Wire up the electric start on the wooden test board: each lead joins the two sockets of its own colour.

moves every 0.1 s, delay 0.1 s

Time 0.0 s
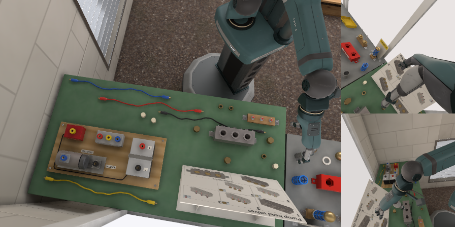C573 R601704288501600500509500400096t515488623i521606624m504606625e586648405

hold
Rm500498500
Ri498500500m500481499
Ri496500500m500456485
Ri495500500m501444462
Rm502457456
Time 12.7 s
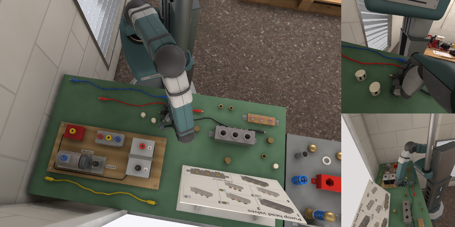C573 R490793342446583513525500597006t517531607i518562608m506543573e498673345

Rt500502500i500495500
Rt500503500i500500499
Rt500501499i500497498
Rt501509495i502489494m500500499
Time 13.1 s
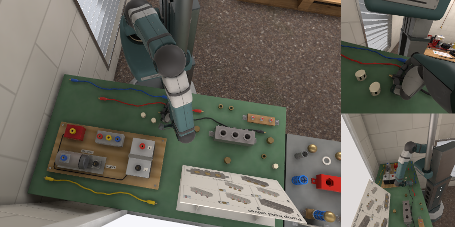C573 R490793342446583513525500597003t518533607i518558609m506543573e498673345

Rt502516490i504482489m500500497
Rt503520487i505480486m500500497
Rt502520488i504481487m500500497
R500498500t501519489i504482488m500500497
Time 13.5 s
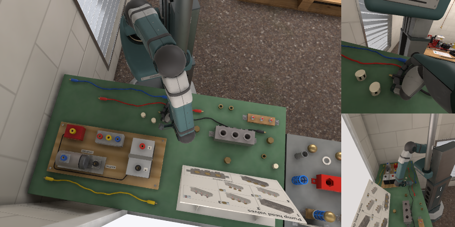C573 R490793342446583513525500597001t519534606i518557608m506543571e498674345

R500494500t500514492i503485491m500500497
R500489500t499510495i502488494m500500497
R500485500t499509495i502489494m500500497
R500482500m500500497
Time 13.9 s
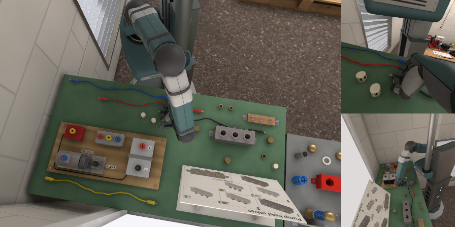C573 R490791342446583514525500597001t519534606i518557608m506543567e498672346

R500481500
R500486500m500501498
hold
hold
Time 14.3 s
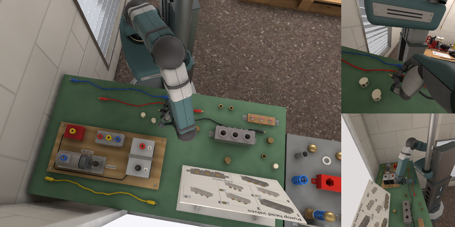C573 R491784342446583513525500597001t519534606i518557609m506544564e497667349

hold
R498487501500500499500
R495472502499500498500
R490460502498500495500
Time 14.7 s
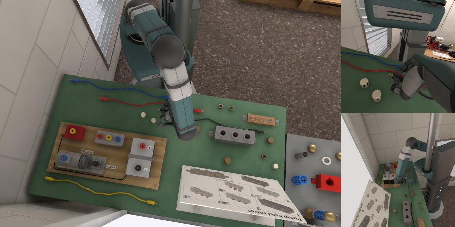C573 R490782342447584513525500597001t519534606i518557609m506544563e496665350

R486453503497500493500
R482449503495500492500t500510494i503488492m500501499
R480448504494501492500t500513493i503486491
R477449505494501492500t500515491i503484489
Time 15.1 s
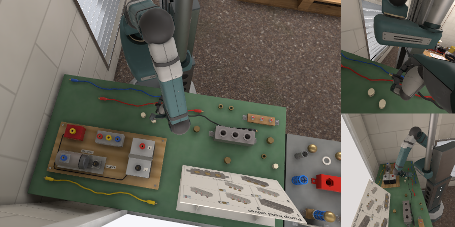C573 R485764342455589509524503597001t519534606i518557608m506545563e488648361

R475450505493501491500t501517490i504483488
R473452506490501491500t501519488i504481486
R470453506488502491500t501521487i504479484
R466456506486504492500
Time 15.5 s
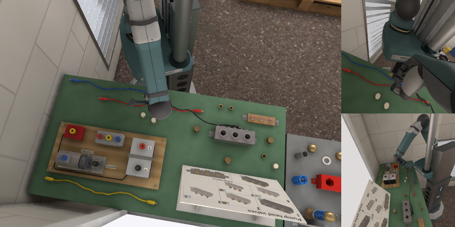C573 R475743344467594498527512596002t518534606i519557608m506545563e476632382

R463461506484505493500
R460467505482507495500
R457472504480508497500
R454479501478510500500
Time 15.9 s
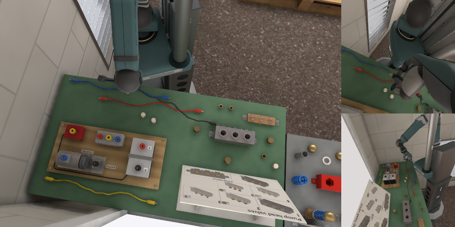C573 R459726346476594477535531588001t518535606i519557608m506545562e469625409

R453486497476512503500
R453495492475514506500
R454503488475515508500
R457510482474515510500
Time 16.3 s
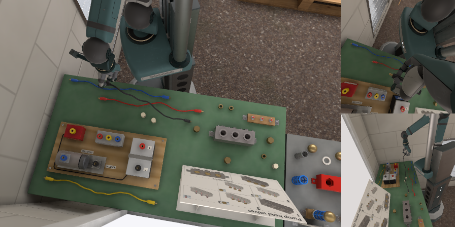C573 R438720346466581452546559566001t518535606i519557608m506545562e473625426

R460516476473516510500
R468520470473517508500
R476523465472518505500
R484525461472518502500
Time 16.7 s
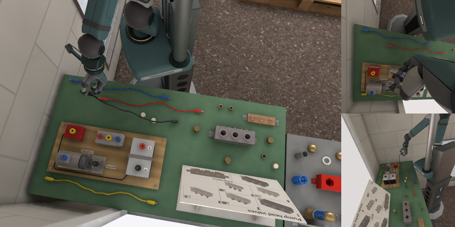C573 R421724336444554437547583529001t518535606i519557608m506545562e473625425

R491526459472518498500
R497527456473517493500
R501527455474517489500
R505526455475516486500
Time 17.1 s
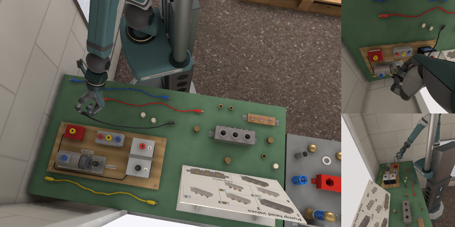C573 R414734320427530438550585483001t518535606i519557608m506545562e465625407

R508526456476515483500
R509526457477514481500
R510527458479514479500
R510528460481513478500
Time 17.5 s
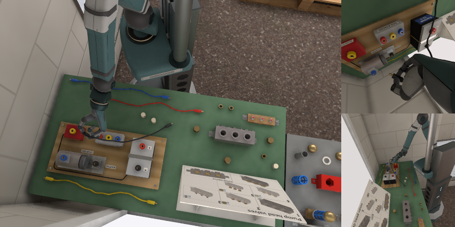C573 R414744302420526446557561444001t518535606i519557608m506545562e456632384

R509528464482512478500
R507529469484511479500
R505530473486509481500
R503532479489508484500
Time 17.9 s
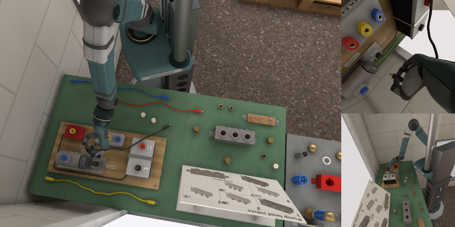C573 R416755288420537453558526422001t518535606i519557608m506545562e452643367

R502531484492506487500
R501527490495504491500t501519488i504480485
R501521494497502494500t501515491i504484488m500500499
R501512497t500511494i503487491
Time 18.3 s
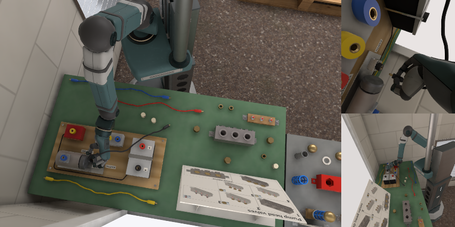C573 R416766282423545455553506415001t518535606i519557608m506545562e448655355

Rt499509496i502489493
hold
Rt500509495
hold
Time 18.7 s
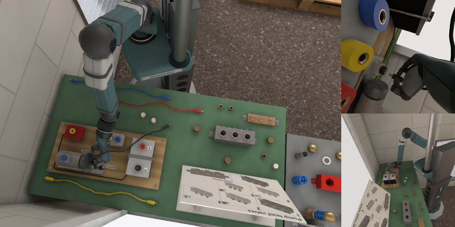C573 R416771281424547455552502415002t518534607i518557608m506545562e448657353

R500502500498500500500
R501504499495501499500
R501506498495501499500
R500505499
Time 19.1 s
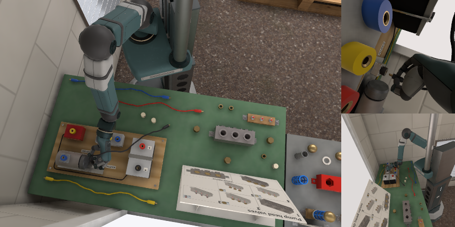C573 R416771280424546454552500414002t518534606i518557608m506545562e447659352

R500505500
R500505500
R501506500
R501507501
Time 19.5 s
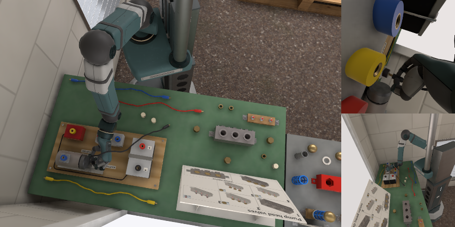C573 R416774280424545453551497414002t518534606i518557608m506545562e447662350

R501505501m500500501
Rt501512494i503487491
R500502500t501514492i503485489
Rt502516491i504483488
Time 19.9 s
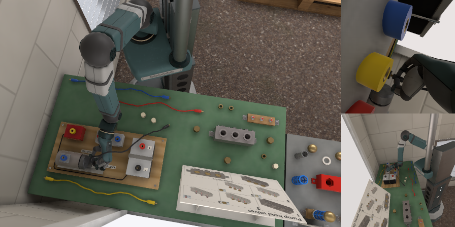C573 R416775280424545453551497414002t517534606i518557608m506545562e447663349

Rt502519489i504481486
R500504501t503521487i505479484
R500508501i505479484
R500510501
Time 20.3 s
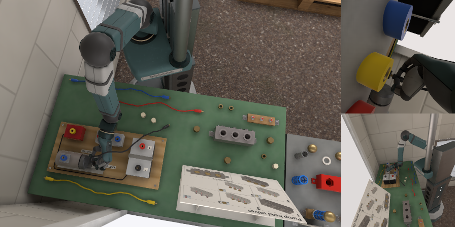C573 R416775280424544453551497414002t517534606i519557608m506545562e447663349

R500512501
R500510501
hold
hold
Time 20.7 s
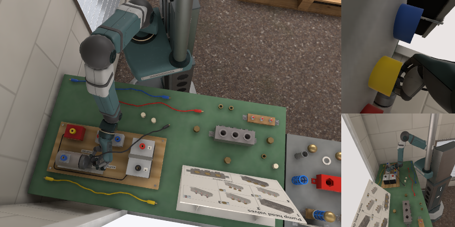C573 R416777280424544453551497414001t516535606i518557609m506545562e446665348

R500504501
R500501501
R500499501
R500497501
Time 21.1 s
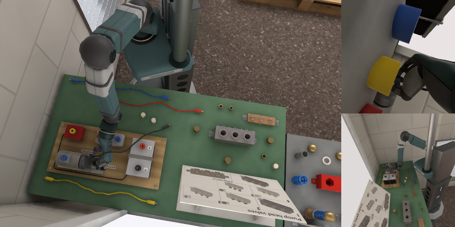C573 R416777280424545453551497414001t516535606i518557609m506545562e446664349

hold
Rt503519488i505481486
Rt503520487i505481485
Rt503521486i505480484
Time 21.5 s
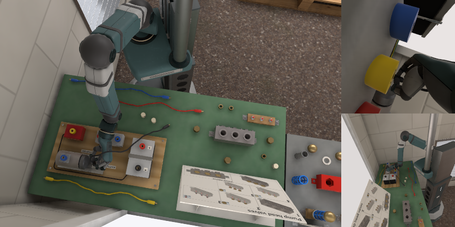C573 R416776280424545453551498414001t518534606i518557609m506545562e447664349

Rt502517490i504483488
Rt500507496i501493496
R501501501t500499500i500501500
Rt500496501i500503500
Rt500494501i499505500
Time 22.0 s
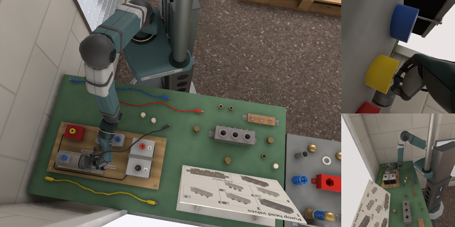C573 R416776280424545453551497414003t518534606i518558609m506545562e446664349

R504499505500499500500t499490500i499512498m500499505
R509497511t500493501i499510499m500499506
R513495520500499500500t499497499i499506499m500500506
R514493527500499500500i500501500m500500506
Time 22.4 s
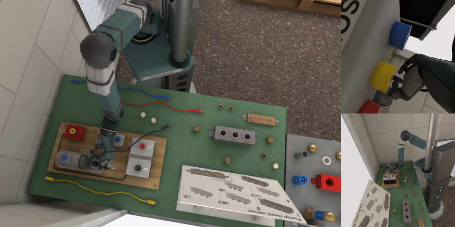C573 R419776283424545452552497415017t517525607i517569608m506544567e447663349

R512493529500499500500t500501499i500499500m500500505
R510494527m500499505
R506496517
hold
